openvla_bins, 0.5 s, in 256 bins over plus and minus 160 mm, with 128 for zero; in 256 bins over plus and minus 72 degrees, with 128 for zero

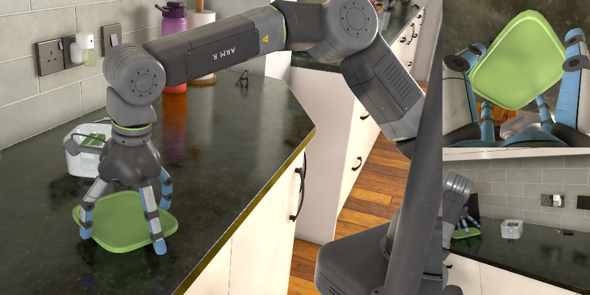R -155 114 809, -12 87 47, 76 -22 61, 131, tips 0 -75 147, 100 0 140, 0 72 147, -97 0 142. Camera 477, 4 -92 -39

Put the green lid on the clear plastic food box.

106 61 183 129 103 117 197 128 128 128 122 128 131 128 128 128 128 128 128
